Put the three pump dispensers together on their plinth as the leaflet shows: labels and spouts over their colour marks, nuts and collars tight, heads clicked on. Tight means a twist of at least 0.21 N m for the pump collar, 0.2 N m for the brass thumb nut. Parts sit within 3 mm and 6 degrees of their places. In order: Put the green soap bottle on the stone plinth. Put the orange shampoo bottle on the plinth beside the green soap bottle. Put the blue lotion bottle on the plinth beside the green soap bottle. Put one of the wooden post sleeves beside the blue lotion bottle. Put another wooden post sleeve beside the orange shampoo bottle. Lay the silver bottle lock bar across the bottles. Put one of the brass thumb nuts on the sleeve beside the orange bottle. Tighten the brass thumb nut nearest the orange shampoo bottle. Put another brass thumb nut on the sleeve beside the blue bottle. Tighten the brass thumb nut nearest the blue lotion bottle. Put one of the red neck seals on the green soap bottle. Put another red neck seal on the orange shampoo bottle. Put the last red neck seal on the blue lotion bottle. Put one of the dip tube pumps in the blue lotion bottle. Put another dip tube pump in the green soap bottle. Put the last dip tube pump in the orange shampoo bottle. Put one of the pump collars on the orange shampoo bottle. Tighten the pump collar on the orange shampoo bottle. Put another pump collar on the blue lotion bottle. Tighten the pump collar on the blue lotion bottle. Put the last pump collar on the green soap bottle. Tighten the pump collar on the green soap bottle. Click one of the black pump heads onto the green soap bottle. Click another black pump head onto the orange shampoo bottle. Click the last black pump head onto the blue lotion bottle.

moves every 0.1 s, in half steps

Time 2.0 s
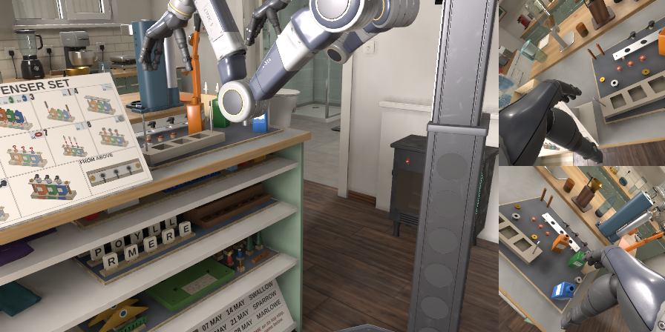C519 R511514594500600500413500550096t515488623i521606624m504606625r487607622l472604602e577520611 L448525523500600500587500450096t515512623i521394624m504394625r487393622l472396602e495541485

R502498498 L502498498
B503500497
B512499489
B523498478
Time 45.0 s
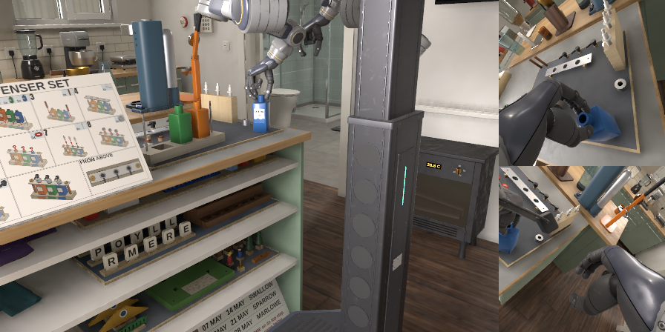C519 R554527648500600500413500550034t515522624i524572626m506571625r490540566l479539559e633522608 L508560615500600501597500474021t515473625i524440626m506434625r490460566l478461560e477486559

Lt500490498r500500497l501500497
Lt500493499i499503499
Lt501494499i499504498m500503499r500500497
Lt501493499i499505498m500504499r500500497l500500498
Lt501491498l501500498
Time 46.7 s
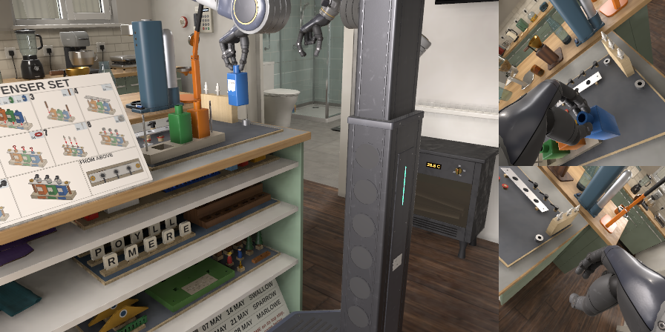C519 R554527648500600500413500550034t515522624i524572626m506571625r490540566l479539559e633522608 L487531596500600501573500431015t516469624i524440625m506437625r490458556l478458551e447469531

L444456445500538500500
L446460445500538500500
L446464445498538500500
L447466447498538500500e461546387
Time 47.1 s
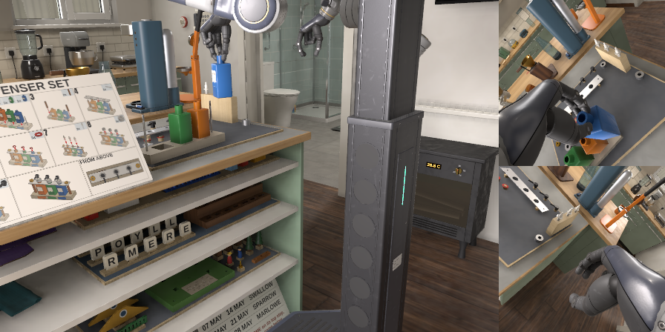C519 R554527648500600500413500550034t515522624i524572626m506571625r490540566l479539559e633522608 L475523584500600500550500414015t516469624i524440625m506437625r490458556l478458551e435471506

L447468447500538498500e471560390
L445474447500538498500e483554391
L445476447500540500500e496544398
L446480445500540500500
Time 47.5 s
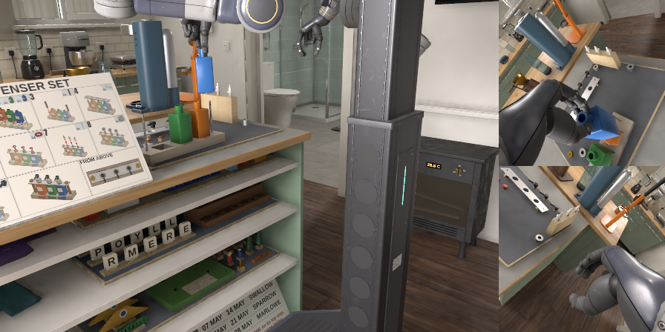C519 R554527648500600500413500550034t515522624i524572626m506571625r490540566l479539559e633522608 L463517573501600500523500403015t516469624i524440625m506437625r490458556l478458551e431483483

L446484445498538500500
L447488447498538500500
L447494447500540500500
L447500447500540500500e514548456
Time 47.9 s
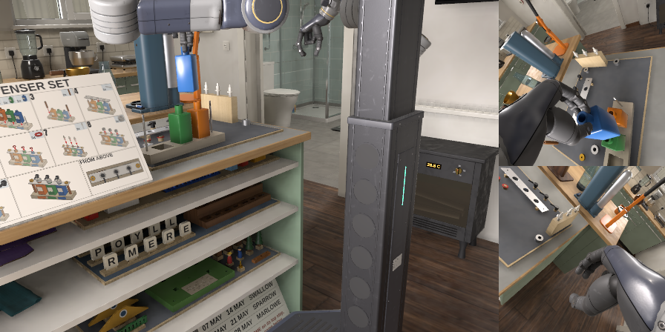C519 R554527648500600500413500550034t515522624i524572626m506571625r490540566l479539559e633522608 L453515563501600500498500400015t516469624i524440625m506437625r490458556l478458551e434495468

L447508447500540500500e515540464
L447518447500540502500e515540470
L449536447498538502500t501487496m500507497r500499500
L451556450498536500500
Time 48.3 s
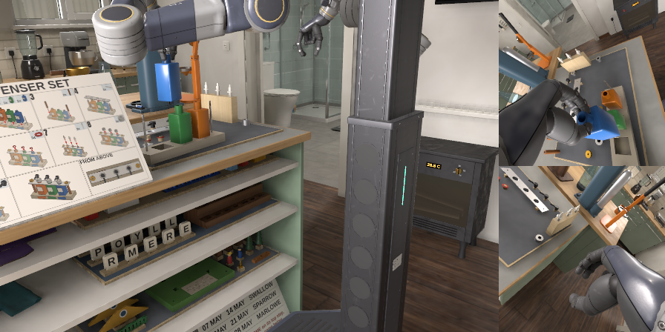C519 R554527648500600500413500550034t515522624i524572626m506571625r490540566l479539559e633522608 L441520552501600500469500405015t516469624i524440625m506437625r490457556l478458551e437504461

L458576458500532500500
L467592467500524500500e521554486
L480602480498514502500e521552490
L493598489498508502500e521548492
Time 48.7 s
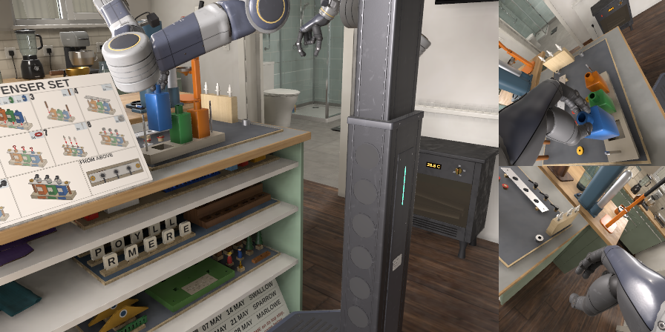C519 R554527648500600500413500550034t515522624i524572626m506571625r490540566l479539559e633522608 L433542545501600499452500412015t515469624i524440625m506438625r490457556l478458551e442517458

L500574496
L502546498
L502522498
Lt500489497i498506498m500506498
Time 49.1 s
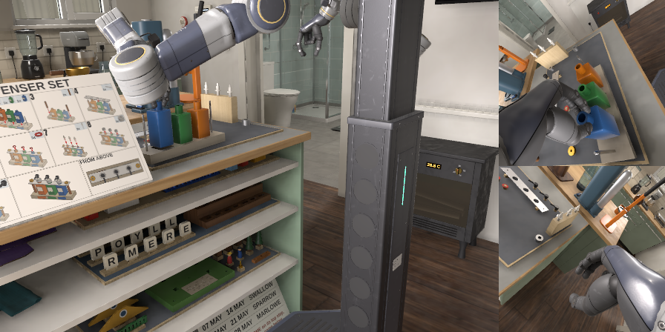C519 R554527648500600500413500550034t515522624i524572626m506571625r490540566l479539559e633522608 L433551545501600499451499413015t515469624i524440625m506438625r490457556l478458551e445523457

Lt500491498i498505498m500505498
hold
L502498500502500500500
L502500502m500504498
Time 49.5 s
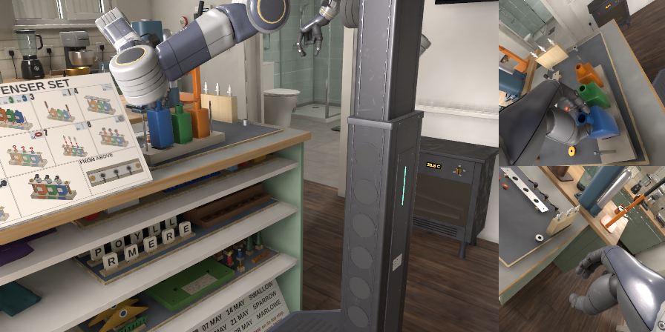C519 R554527648500600500413500550034t515522624i524572626m506571625r490540566l479539559e633522608 L433551545501600500451500413016t515470625i523440625m506438625r490457556l478458551e445523457

L500502502502502500500
L500506500
L502510500
L502516498
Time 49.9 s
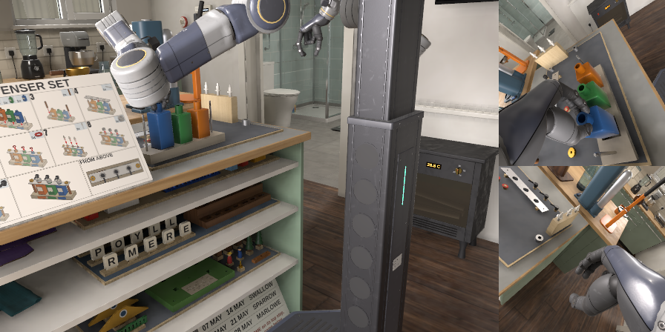C519 R554527648500600500413500550034t515522624i524572626m506571625r490540566l479539559e633522608 L433553546501600500451501413016t515470625i523441625m506438624r490457556l478458551e445524457

L502518498
L502522498t501489497
L502524498t501487496m500504499
Lt502485495m500505498
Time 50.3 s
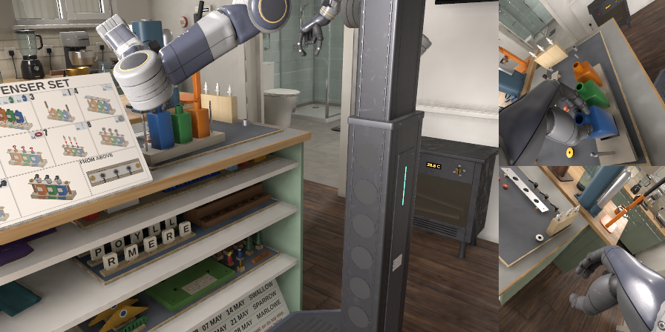C519 R555527647500600500413500550034t515522624i524572626m506571625r490540566l479539559e633522608 L433555545500600501451501413015t515471625i523443624m506439623r490457556l478458551e446526457

L500518500i500504499m500504499
L500518500
hold
hold
L500510500
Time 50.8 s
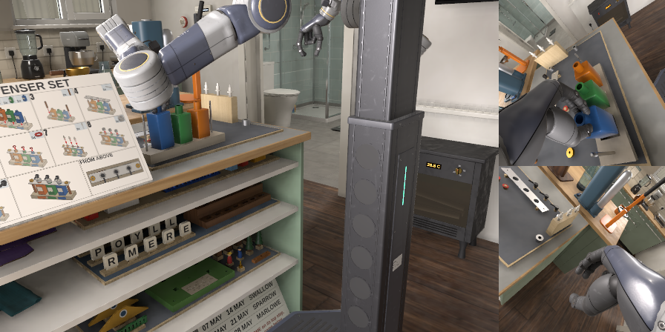C519 R554527647500600500413500550034t515522624i524572626m506571625r490540566l479539559e633522609 L433555545501600501451501413015t515471624i523443624m506439623r490457556l478458551e446526457

L500500500
L502492498500498500500
L502486498e496488496
L502486498t500488497
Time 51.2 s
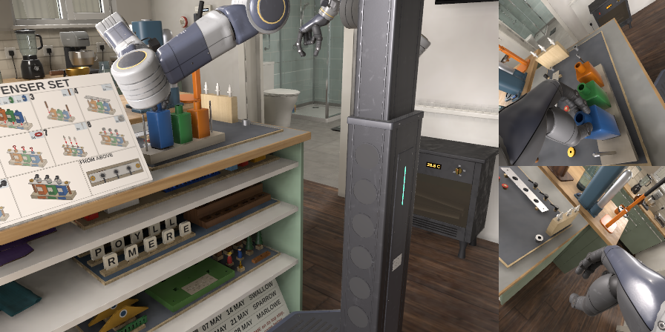C519 R554527648500600500413500550034t515522624i524572626m506571625r490540566l479539559e633522609 L433553546501600500452501413015t516469624i524441625m506438625r490457556l478458551e446525457

Lt500491498m500504498
hold
hold
L504502498502502502500i499504499
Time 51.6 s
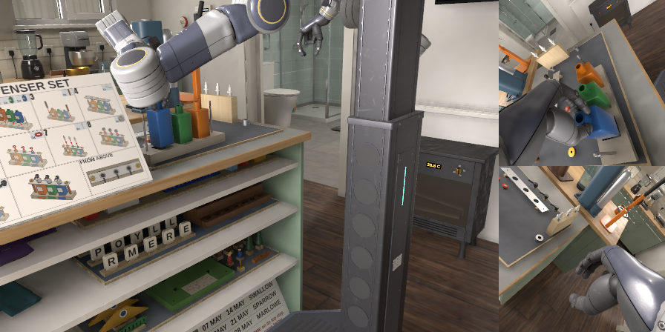C519 R554527648500600500413500550034t515522624i524572626m506571625r490540566l479539559e633522608 L433553546501600501451501413015t515469624i524442625m506437624r490457556l478458551e445524457

L506502495503502506500
L504506496
L502512498
L502518498
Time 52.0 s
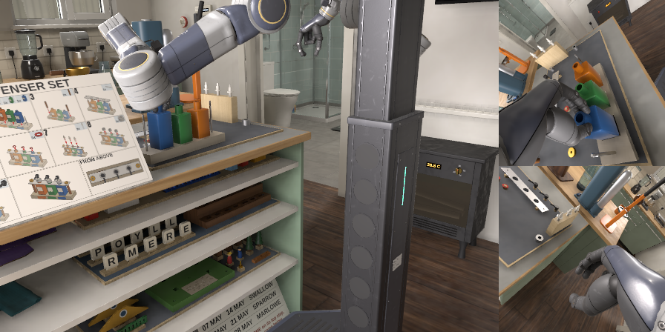C519 R554527648500600500413500550034t515522624i524572626m506571625r490540566l479539559e633522608 L434554545498600502451501413015t515469624i523441625m506437624r490457556l478458551e447526456

L500518498
L500518498t501490497i499506498m500505498
L502516498t501488497m500506498
L502508498t502487496i499507497
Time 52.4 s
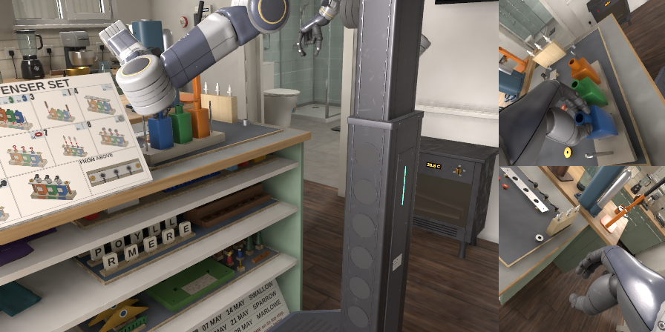C519 R554527648500600500413500550034t515522624i524572626m506571625r490540566l479539559e633522609 L434558545498600502451501413015t515469624i523441625m506437624r490457556l478458551e448528456

Lm500507497
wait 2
Lt501493498i499503499m500503499
Lt499500500i500500501m500500501
Lt500501500i500498500m500498500
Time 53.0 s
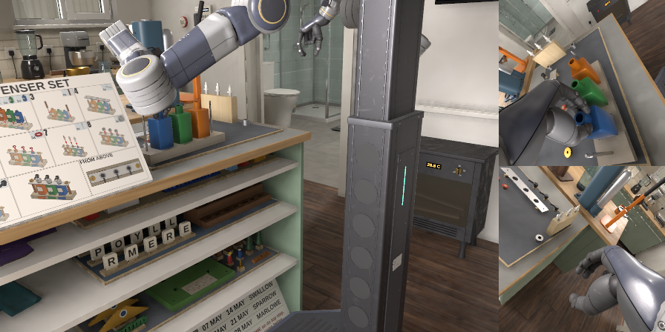C519 R554527648500600500413500550034t515522624i524572626m506571625r490540566l479539559e633522608 L434558545498600502451501413017t515470624i524441625m507437625r490457556l478458551e448528456

L502498498t500503500i500497500m500497500
L502484498t500503500i500496500m500496500
L500468498t500507500i500491500m500493500r500501502l500501501
L500460498i500491500r500500504l500502505
